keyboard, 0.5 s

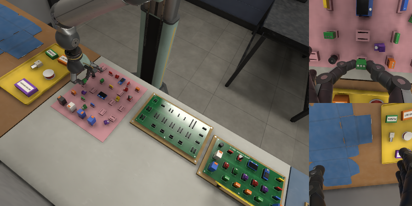R -622 395 743, 0 100 0, 82 0 -57, 126, tips 0 -75 145, 23 74 147, 0 74 147, -23 74 147. L -232 675 533, 4 100 5, -56 6 -83, 12, tips 0 17 144, 23 -87 140, 0 -13 145, -23 -87 140. Base. Camera 728, 11 84 54, 99 -13 0

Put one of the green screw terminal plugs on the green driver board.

L> d93 r15 s56 e25 x11 index 0 6 2 ring 0 6 2
